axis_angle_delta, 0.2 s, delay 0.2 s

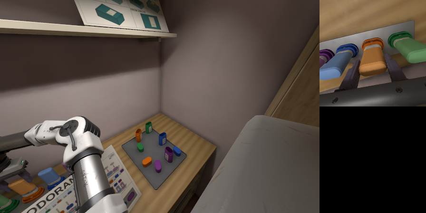R 817 236 125, 1 0 -100, 13 99 0, 50. Base. Head -42 31. Camera 237 -61 651, 64 -58 -51, -67 -74 0

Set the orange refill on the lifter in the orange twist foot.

position: 0.0 0.0 -1.0; rotation: 0.26 -0.79 0.55 0.1; gripper: 4.6
base: 0.0 0.0 0.0
